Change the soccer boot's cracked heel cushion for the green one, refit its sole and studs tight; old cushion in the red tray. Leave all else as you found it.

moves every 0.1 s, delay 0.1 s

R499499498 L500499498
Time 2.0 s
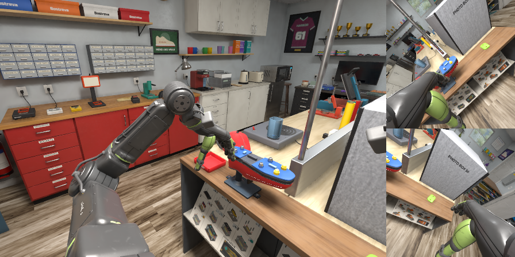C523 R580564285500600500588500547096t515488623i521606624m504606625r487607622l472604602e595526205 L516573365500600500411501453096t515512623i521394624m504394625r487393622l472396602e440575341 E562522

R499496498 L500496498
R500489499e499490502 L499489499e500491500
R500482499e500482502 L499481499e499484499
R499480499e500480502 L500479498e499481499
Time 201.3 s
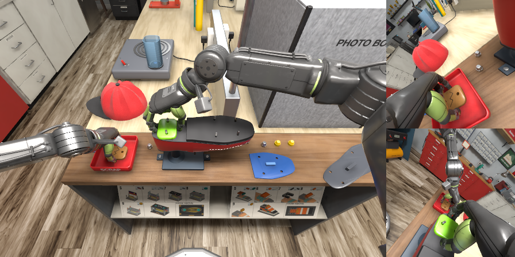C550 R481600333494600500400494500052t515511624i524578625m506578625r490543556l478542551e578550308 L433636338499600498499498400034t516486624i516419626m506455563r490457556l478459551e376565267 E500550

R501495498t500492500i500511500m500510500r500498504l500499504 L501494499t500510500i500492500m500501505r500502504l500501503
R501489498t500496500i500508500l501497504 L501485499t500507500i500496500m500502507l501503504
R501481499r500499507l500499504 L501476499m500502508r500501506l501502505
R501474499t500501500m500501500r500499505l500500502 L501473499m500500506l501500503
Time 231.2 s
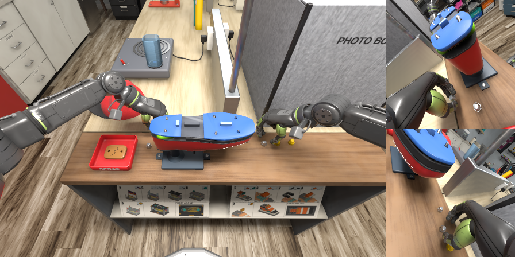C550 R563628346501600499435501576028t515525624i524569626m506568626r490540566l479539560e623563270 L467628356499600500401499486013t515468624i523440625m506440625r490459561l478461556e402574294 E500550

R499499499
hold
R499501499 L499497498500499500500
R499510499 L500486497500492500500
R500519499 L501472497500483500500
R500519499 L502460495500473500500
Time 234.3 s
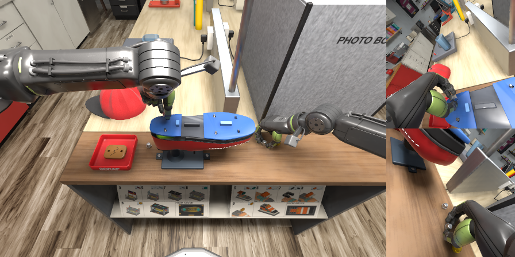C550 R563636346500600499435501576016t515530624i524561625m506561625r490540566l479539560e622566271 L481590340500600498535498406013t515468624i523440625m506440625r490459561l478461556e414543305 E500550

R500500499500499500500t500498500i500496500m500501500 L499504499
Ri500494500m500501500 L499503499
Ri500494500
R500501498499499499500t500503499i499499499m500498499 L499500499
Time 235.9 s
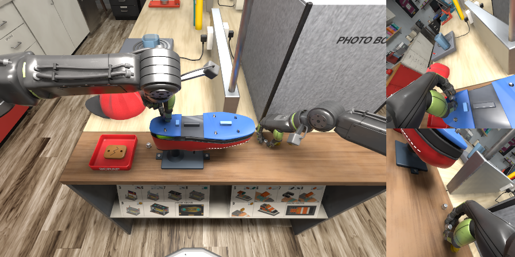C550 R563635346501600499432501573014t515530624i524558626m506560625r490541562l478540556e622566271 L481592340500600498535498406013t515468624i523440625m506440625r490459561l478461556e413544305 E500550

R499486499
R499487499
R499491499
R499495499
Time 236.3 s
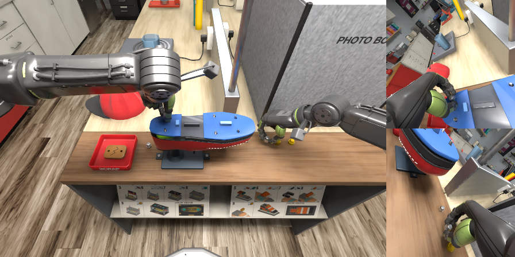C550 R563629346501600499432501573014t515530624i524558626m506560625r490541562l478540556e623564270 L481592340500600498535498406013t515468624i523440625m506440625r490459561l478461556e413544305 E500550

Re500496501
hold
R499498500
hold
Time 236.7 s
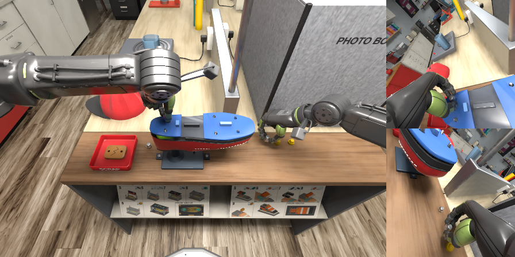C550 R563629346501600499432501573014t515530624i524558626m506560625r490541562l478540556e623563270 L481592340500600498535498406013t515468624i523440625m506440625r490459561l478461556e413545305 E500550

hold
R496486498500493500500 L499500498500507500500
R491471496500486500500t500503500i500498499m500497499 L498500498500514499500
R485455493500477500500 L498499498500516499500
R480444491500469500500 L498499499500516500500
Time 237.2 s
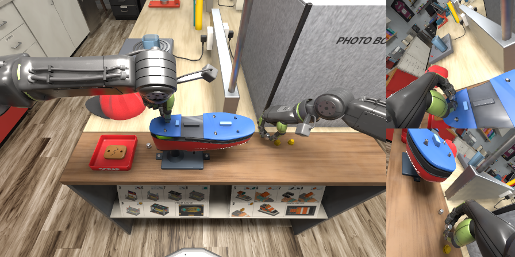C550 R561623346501600499425501566014t515530624i524558625m506560625r490541562l478540556e623562271 L480593340500600498525498403013t515468624i523440625m506440625r490459561l478461556e410545303 E500550

R479438491500465500500 L498500499500516500500e487499493
R477437490500464500500 L499500499500516499500
R471441487500463500500 L499499499500516499500
R464449484499463499500e473482535 L498500499500515499500
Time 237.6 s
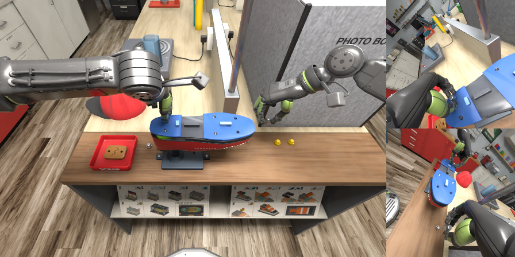C550 R553599342501600500403501523014t515529625i524557625m507559625r490541562l478540556e619556278 L480593340500600498502498400013t515468624i523439625m506440625r490459561l478461556e405545301 E500550

R453468480499468499500 L498500499501510500500
R443486475499473500500
R440497473500475500500 L499499499500500500500
R444499475500478500500e465501527
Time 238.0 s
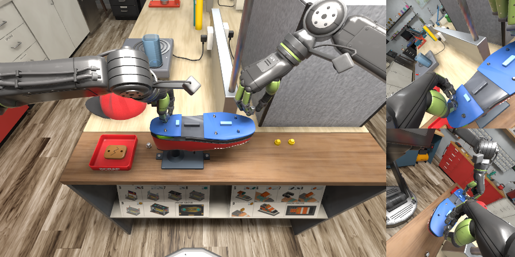C550 R537584335502600500402502479014t515529625i524557625m507559625r490541562l478540556e607551292 L480592340499600499487499401013t515468624i523439625m506440625r490459561l478461556e402546298 E500550

R456501481500484500500e470498521
R472501487500489500500
R487501493
R495500497500498501500
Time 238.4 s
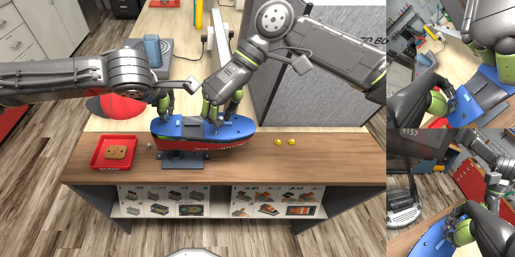C550 R516584325502600501413502451014t515529625i524557625m507559625r490541562l478540556e595551301 L480592340500600499487499401013t516468624i523439625m506440625r490459561l478461556e402546298 E500550

hold
hold
hold
R500508498t501505499
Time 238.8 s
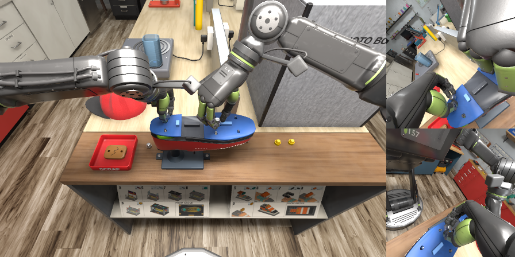C550 R514585325501600501414501449014t515529625i524557625m507559625r490541562l478540556e594551301 L480592340500600499487499401013t515468624i523439625m506440625r490459561l478461556e402546298 E500550

R500516498
R500516499
R499512499
R499508499
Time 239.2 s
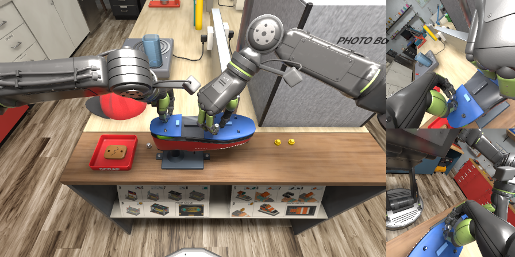C550 R514590325501600501414501449014t515530625i524557625m507559625r490541562l478540556e594554301 L480592340500600499487499401013t515468624i523439625m506440625r490459561l478461556e402546298 E500550

R499505499
R500504499
R500504499
hold
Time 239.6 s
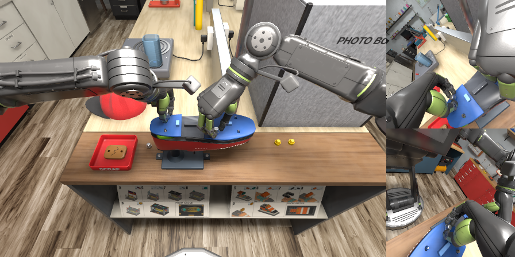C550 R514593325501600501414501449014t515530625i524557625m507559625r490541562l478540556e595556301 L480592340500600499487499401013t515468624i523439625m506440625r490459561l478461556e402546298 E500550

hold
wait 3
R501500499500522500500 L499500499500521500500
R503500500500543500500e529494481 L499500499500541499500
R503500499500549500500 L498499499500546499500
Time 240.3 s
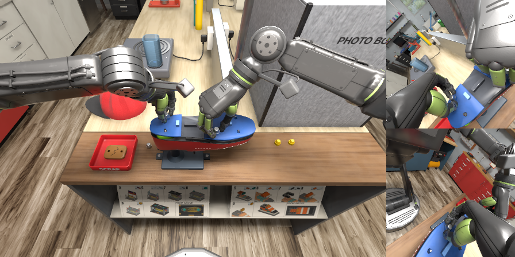C550 R514594325501600501405501469013t515530624i524558625m507559625r490541562l478540556e597556299 L480593340499600498467498406013t515468624i523439625m506440625r490459561l478461556e400546297 E500550

R502499499500548500500 L499499499500545499500
R502499499500546500500 L500500499500544499500
R502499498500544500500 L500500499500543499500t499498500
R501499498500544500500 L500500498500542499500m501502500
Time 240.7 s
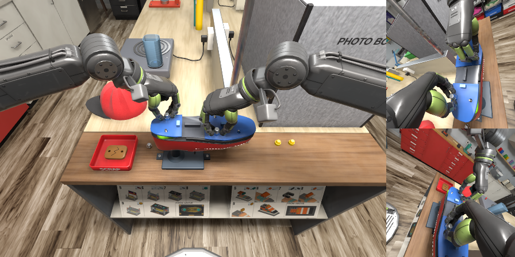C550 R515594325502600499407502537013t515531624i524559625m507560625r490541562l478540556e608552292 L480593340498600499416498446013t514467624i523437626m506441625r490459561l478461556e394549292 E500550

R501500498500546500500 L501500498500543499500
R501499498500547500500 L500500498500544500500i500504499e522508516
R501499498500549500500 L500500497500547500500
R501500498500552499500 L500500497500546499500
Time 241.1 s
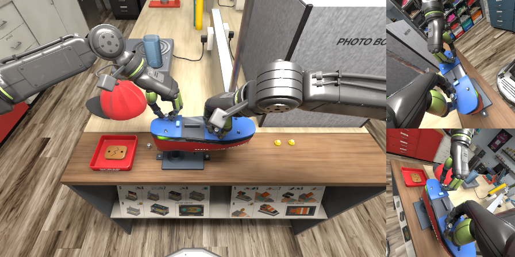C550 R515594325500600498443502582013t515532624i525559626m507561626r490541562l478540556e605549293 L480593341498600500400498498012t514466624i524437626m507441626r490459561l478461556e399554296 E500550

R500500497500553499500t501502499 L500500497499530499500t501499500i499505499
R500499497501549499500e455486523
R500499497501531499500 L498499497500503501500e503498502
R500499497500512498500t500502500 Lt501498499i500503499
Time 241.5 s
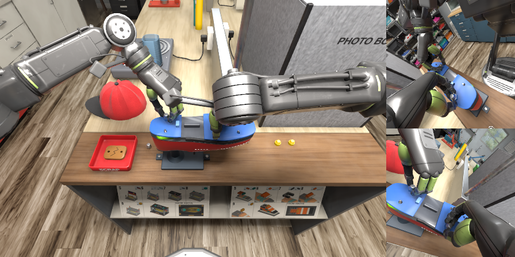C551 R515593324498600499520501598013t516532624i525559626m507560625r490541562l478540556e589545303 L481592340500600500409500541012t514467624i524438626m507441625r490459561l478461556e408555301 E500550

L499499497500500501500
Li500504499
Li499504499m500502499
Rt500501500i499497500m500497499 L498499498500500500500t501498500i499503499
R500499497503500499500i500499500m500499500e499494500 L498499498499499498500t500499500i500501500m500501500
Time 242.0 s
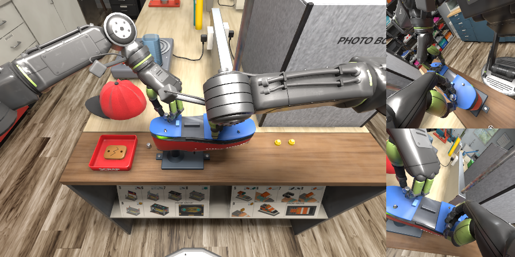C551 R515594324499600499525501597013t516532624i525560626m507560626r490541562l478540556e585544305 L481593340499600501409499542013t514467624i524438626m507440626r490459561l478461556e408554301 E500550

R500499497505498499500t500499500i500501500m500501500e499490499 L498499498498497496500t500501500i500499500m500499500
R500499497504493499500t500497500i500503500m500503500 L498498498498493497500t500503500i500497500m500497500
R500498498501485499500t500495500i500505500m500505500 L499497497499486499500t500505500i500495500m500495500
R500497499500468499500t500497500 L500497498500468500500
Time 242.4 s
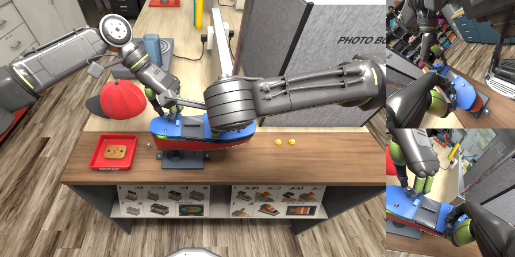C550 R515593324500600504520496598016t516531624i525562626m507562626r490541562l478540556e586541304 L480592340503600499407504537016t513469624i524437626m507438626r490459561l478461556e406556300 E500550

R501496500500453500500 L500496499500452501500i500498500e466480478
R502496499500452500500i500503499m500501499r500500501l500500501 L500496498500452500500t501501500m500497500r500500502l500500501e472463479
R503497499501458501500i499502499r500500502l500500502 L500497497500459499500i500501500m500498500l500500502e481463483
R502499500500461501500t500499500l500499503 L500499498500462500500t501500500m500499499
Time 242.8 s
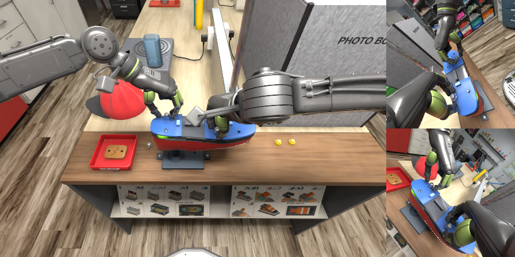C550 R515593324499600503463497593023t516528624i525566626m507566626r490541562l478540556e602542296 L480591340503600501402503479024t513472624i524433626m507434626r490460562l478461556e395548293 E500550

R501500501500463500500i499500500r500500502 L500500499500463500500r500500502l500500502
R500500501500464501500r500500502 L501500499500464500500t501500500
R500500501500464501500l501500501 L500500499500463500500r500500502l501500501
R501500500500463500500r500499502 L501500499500462500500l501500501
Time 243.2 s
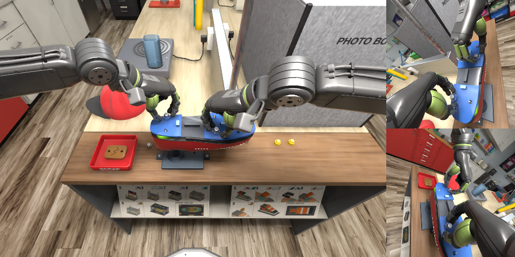C550 R515593325498600502424497564025t515527624i524567625m507567625r490541564l478539559e610545289 L480592340503600502423504436024t514472624i524434626m507433625r490460564l478461558e392539290 E500550

R500500500501462500500e494517507 L501500499500461501500
R499501500501460500500e487530512 L501500499500461501500
R500502500500456500500e476533519 L501500499500457500500
R500502500500450500500 L501500500500449500500
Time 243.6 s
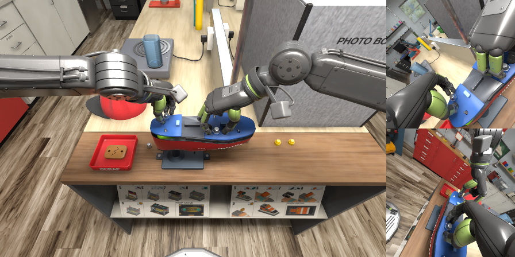C550 R515594325497600500400497507025t515527624i524567625m507567625r490540566l479539559e607552292 L480593340501600503476503403024t515472624i524434626m507433625r490460566l479461560e399536296 E500550

R499501499500455500500 L501500499500455501500
R499500499500474500500t499500500 L501499498500475501500
R499500498501491500500 L500500498500491501500
hold
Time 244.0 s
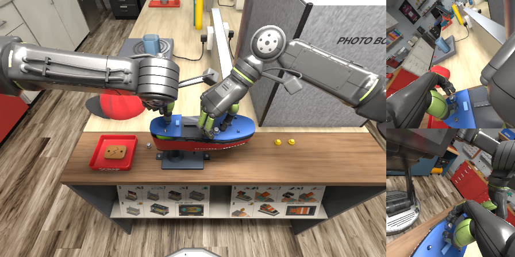C551 R515594325496600497413496451024t516528624i524567625m507567625r490540566l479539559e596558299 L480593340499600504533504406024t515472624i524434626m507433625r490460566l479461560e414535303 E500550

hold
Rt499500500
hold
Rt500503500i500497500m500497500 Lt500497500i500505500m500503500
Rt500504500i500495500m500495500 Lt500495500i500506500m500504500
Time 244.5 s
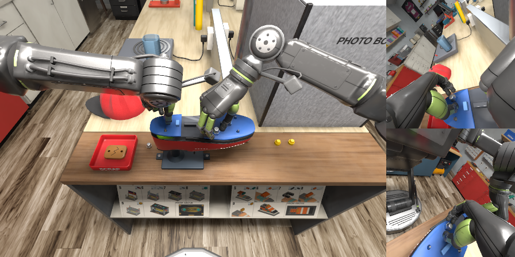C550 R515594325497600498414496449024t515528624i524567625m507567625r490540566l479539559e596559300 L480593340498600504535504406024t515472624i524434626m507433625r490460566l479461560e415535304 E500550

R500500500500501500500t500504500i500495500 L500499499500501500500i500507499m500505500
R500500500500502500500t500504500i500495500m500495500 L500499500500502500500t500496500i500507499m500505500
R500500500500502500500t500504500i500495500m500495500 Lt500501500i500502500m500505500
R500500499500503500500t500504500i499500500m499500500 L500499499500502499500m500505500
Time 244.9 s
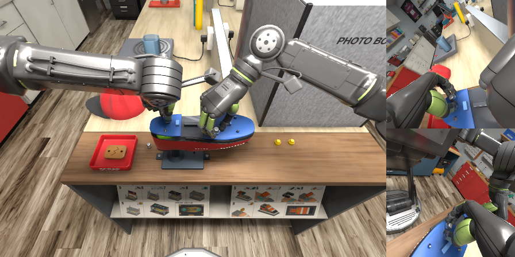C550 R515594325497600498413496450016t515531624i524562626m507562625r490540566l479539559e596558300 L481593340498600503534504406015t515469625i524440626m507439625r490460566l479461560e415535304 E500550

R500500499500504500500t500502499i499498499m499499499 L500499499500504500500t500497499i499503499m500501500
R500500499500506500500t501509497i499495498m499496498r500501498l500500499 L500499498500507500500t501489497i499506498m499502498r500500499l500500499
R500500499500510500500t502514495i499491497m500492497r500500497l500500497 L500499498500511500500t501485496i498508497m499504497r500500497l500500497
R500499499500525500500t502516495i498490497m500492497 L499499499500524499500l501500497
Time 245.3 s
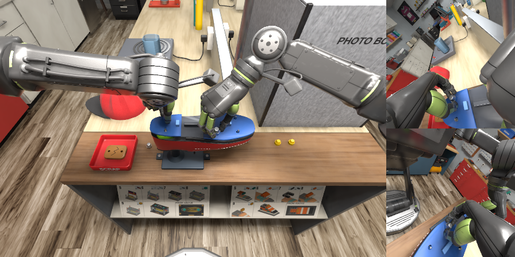C550 R515594325497600498411496454014t515532624i524562626m506561625r490540566l479539559e597558299 L481593340499600503529504405014t515470624i524440626m507441626r490460566l479461560e413535303 E500550

R500499499500541500500i498490497r500500497l501500497e528488481 L499499499500540499500i498508497m500505498r500500497e464505481
R500499498501547500500r500500497 L498499499500547499500t501487496i499508497r500500497l501499498
R500499498501545500500l501501498 L498499499501545499500t501486496i498509497m500505498l500500498e468503478
R500499498500542501500r500500497l500500498 L498499500500542499500t500485495i498511496m500507497r500500497l500500498
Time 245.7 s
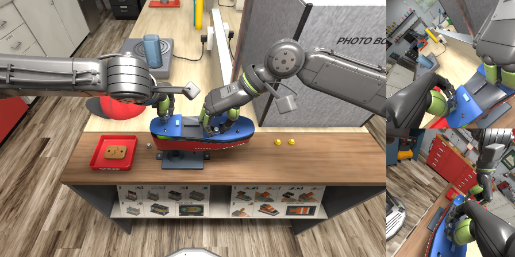C550 R515594325497600500400497506011t515534624i524561626m506559625r491540562l479539556e607555292 L480593340500600503477503403011t516467624i524440626m506441625r491460562l479461556e400537296 E500550

R500499498500540501500 L499499500500540499500l500500498
R500499498500538501500r499500497l500500498e499486501 L499499500500538499500r499500497l500499498e493505494
R499499499500536500500 L499499500500536499500t499485495l500499498
R499499499500537500500 L499499500500536499500
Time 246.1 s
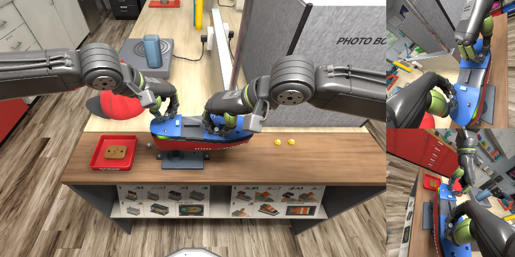C550 R515594325497600502417496555011t515534624i524561626m506559625r491540559l479539554e610549289 L480593340502600502431503428010t516466624i524440625m506442624r491460559l479460554e393538290 E500550

R499499499500539500500r500501499l500501499 L500499500500538499500r500499499l500499498e506533509
R499499499500541500500 L500499500500541499500
R499499499500544500500e462495526 L499499500500544499500e523540518
R499499499500550500500r500501499l500501499 L500499500500550500500t498485495r500499499
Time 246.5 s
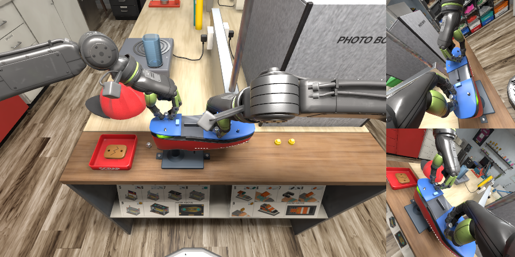C550 R515594325499600504466496594011t514534624i524560626m506559625r490540557l479541552e601547297 L480592340503600501402503483010t516466624i525440625m506442624r490459557l478459551e395548294 E500550

R499499499500546500500e452490524 L500499500500546499500
R499499499500526500500 L500499499500527499500
R500499499500509500500r500502499 Lr500498499l500499500
R500499499
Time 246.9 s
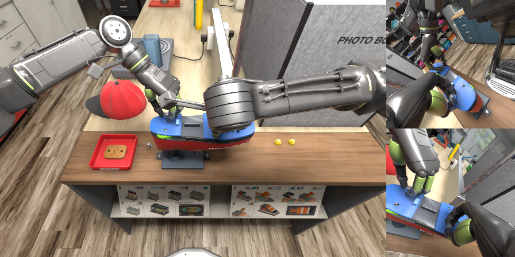C550 R515594325501600504524496597011t513534624i524560625m506559625r490541557l478542551e585544305 L481593340504600499409504540010t516466624i525440625m506441625r490458556l478459551e407556301 E500550

hold
Rt502509497i499494498m500496498 Lt499491497i498507498m500504498
R500499499500499500500t500502500i500499500m500499500r500499500e501493499 Lt500499500i500501500m500501500r500501500
R500499499500496500500t500498500i500502500m500502500e504493498 L500498499500497500500t500502500i500498500m500498500
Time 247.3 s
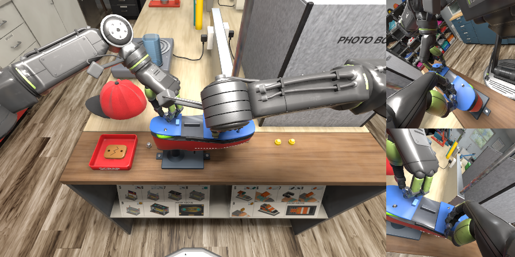C550 R515594325501600504525496597011t514533624i524560625m506559625r490543556l478542551e584544306 L480593340504600499409504541011t515466624i525440625m506441625r490456556l478458551e407556301 E500550

R500498499500491500500t500496500i500504500m500504500e509496496 L500497499500491500500t500504500i500497500m500496500
R500497499500481500500t500496500i500505500m500505500 L500497499500480501500t500505500i500494500m500494500r500501502l500501501
R501496498500463500500i500504500 L499497499500463501500t500504500i499495499m500495500l500501503
R502496498500451500500m500503500r500499502l500499501 L500496498500452500500i499497499r500502506l501502505
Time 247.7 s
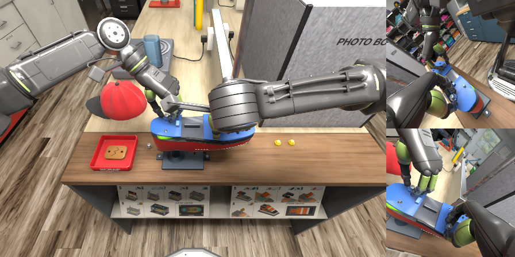C550 R515594325500600504510496599019t514529624i524564626m506563625r490542556l478542551e589543303 L480593340503600499404503527019t515470624i525436626m506437625r490458556l478458551e404556299 E500550

R502497498500453500500t501499500r500500504e542504472 L501496497500454499500i499500500r500501504l501503504e473463480
R502498499500459501500r500499503l501498505 L501498497500459500500l501501504e483454485
R501499501500462501500r500499506l501499504 L499498499500462500500r500500502l500501504
R501500501500463501500 L500500498499463500500l500500503
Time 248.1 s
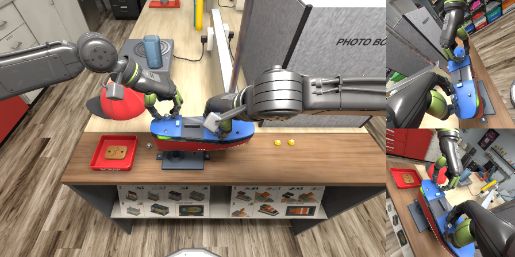C550 R515593325499600503446497584023t514528624i524566626m506566625r491541559l478540553e606544293 L480592341503600502408503462024t515472624i524433626m506434625r490459561l479461556e393544291 E500550

R500499501500464501500r499500504l500500502 L500500499500463500500r500500502
R500500500500464501500 L501500499500464500500r500500502
R500500500501463500500r500500502l500500502 L501500499500463500500
R500501500501461500500r500500502l500500502 L501500499500461500500r500500502
